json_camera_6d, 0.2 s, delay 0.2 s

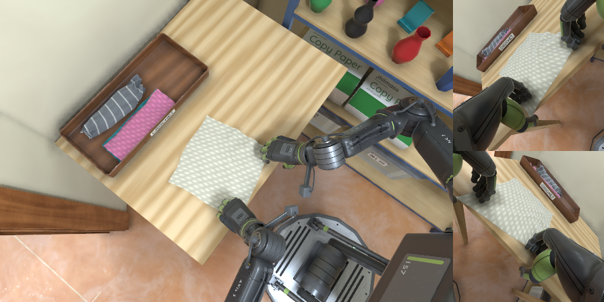R 152 36 936, 5 28 96, -92 -37 15, 39, tips 14 20 124, 21 74 126, 3 73 125, -13 74 122, -28 76 109. L 39 185 899, 3 31 95, 65 71 -25, 38, tips 15 -20 124, 21 -73 125, 3 -73 125, -13 -74 122, -28 -76 109. Base. Camera 933, 1 -25 -97
{"right": {"position": [0.152, 0.036, 0.936], "rotation": [-0.397, 0.886, -0.238, -0.917, -0.370, 0.152], "gripper": 0.039, "thumb": [0.014, 0.020, 0.124], "index": [0.021, 0.074, 0.126], "middle": [0.003, 0.073, 0.125], "ring": [-0.013, 0.074, 0.122], "little": [-0.028, 0.076, 0.109]}, "left": {"position": [0.039, 0.185, 0.899], "rotation": [0.755, -0.630, 0.180, 0.654, 0.713, -0.251], "gripper": 0.038, "thumb": [0.015, -0.020, 0.124], "index": [0.021, -0.073, 0.125], "middle": [0.003, -0.073, 0.125], "ring": [-0.013, -0.074, 0.122], "little": [-0.028, -0.076, 0.109]}, "base": [0.000, 0.000, 0.000]}

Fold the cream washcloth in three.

{"right": {"position": [0.159, 0.045, 0.934], "rotation": [-0.414, 0.879, -0.237, -0.909, -0.386, 0.157], "gripper": 0.039, "thumb": [0.015, 0.020, 0.124], "index": [0.021, 0.073, 0.125], "middle": [0.004, 0.073, 0.125], "ring": [-0.013, 0.074, 0.122], "little": [-0.028, 0.076, 0.109]}, "left": {"position": [0.044, 0.192, 0.897], "rotation": [0.766, -0.618, 0.177, 0.642, 0.723, -0.255], "gripper": 0.038, "thumb": [0.015, -0.020, 0.124], "index": [0.021, -0.073, 0.125], "middle": [0.003, -0.073, 0.125], "ring": [-0.013, -0.074, 0.122], "little": [-0.028, -0.076, 0.109]}, "base": [0.000, 0.000, 0.000]}
